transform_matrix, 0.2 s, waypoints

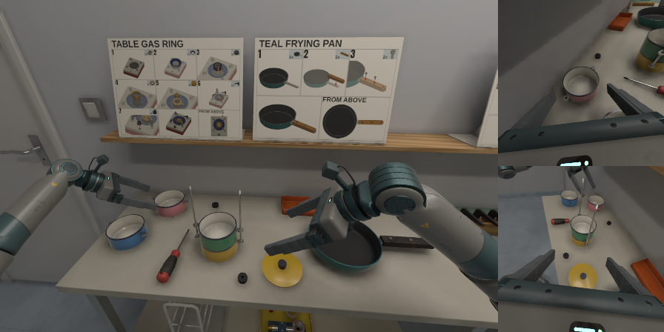R 530 -41 182, 29 65 -70, 91 -41 0, 128. L 749 440 88, 48 -61 -64, -78 -62 0, 128. Base. Head 5 28. Camera 147 9 563, 88 8 -47, 9 -100 0
right matrix: 0.285 0.914 0.288 0.530 0.643 -0.405 0.650 -0.041 0.711 0.000 -0.703 0.182; gripper: 0.128
left matrix: 0.398 -0.784 0.477 0.749 -0.497 -0.621 -0.606 0.440 0.771 0.004 -0.637 0.088; gripper: 0.128
base: 0.000 0.000 0.000
head: 0.088 0.490

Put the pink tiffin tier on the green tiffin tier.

right matrix: 0.285 0.914 0.288 0.530 0.643 -0.405 0.650 -0.040 0.711 0.000 -0.703 0.183
left matrix: 0.403 -0.780 0.479 0.753 -0.501 -0.626 -0.598 0.436 0.766 0.001 -0.643 0.083
